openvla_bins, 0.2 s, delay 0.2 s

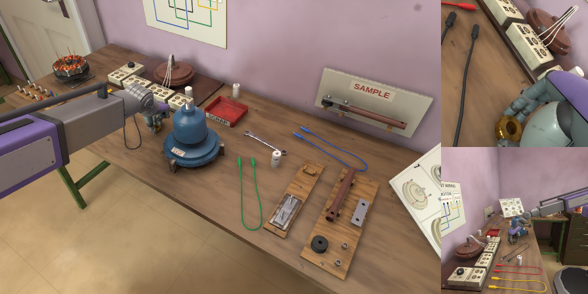R -225 -71 1045, 1 71 70, 12 -70 71, 25, tips 14 27 122, 24 66 123, 7 67 123, -8 28 64, -17 31 56. Camera 696, -1 -71 -70

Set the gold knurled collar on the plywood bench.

128 129 128 128 131 130 74 128 124 129 128 130 128 128 130 128 128 128 129 128 128 127
